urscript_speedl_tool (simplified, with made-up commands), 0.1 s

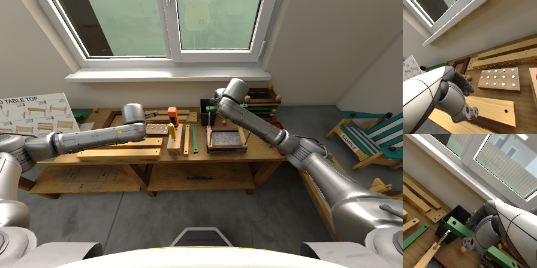R 89 452 586, -4 98 19, -14 -19 97, 19, tips 16 32 134, 25 67 136, 6 67 135, -11 67 131. L -317 546 490, 0 100 0, 63 0 -77, 35, tips 14 -25 134, 25 -76 135, 7 -76 135, -11 -77 132. Base. Head 0 49. Camera 669, 0 75 66, 100 0 0

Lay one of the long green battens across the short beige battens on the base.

right: speedl(in_tool([-0.018, 0.003, 0.008, 0.00, -0.02, 0.11]), a=5)
right: rq_move(246)
right: set_thumb([0.000, -0.011, 0.010])
right: set_index([0.000, 0.000, 0.000])
right: set_middle([0.005, 0.010, 0.008])
right: set_ring([0.000, 0.000, 0.000])
left: speedl(in_tool([0.000, 0.000, 0.000, 0.00, 0.00, 0.00]), a=5)
left: rq_move(170)
left: set_thumb([0.000, 0.000, 0.000])
left: set_index([0.000, 0.000, 0.000])
left: set_middle([0.000, 0.000, 0.000])
left: set_ring([0.000, 0.000, 0.000])
set_base([0.000, 0.000, 0.00])
set_head([0.00, 0.00])
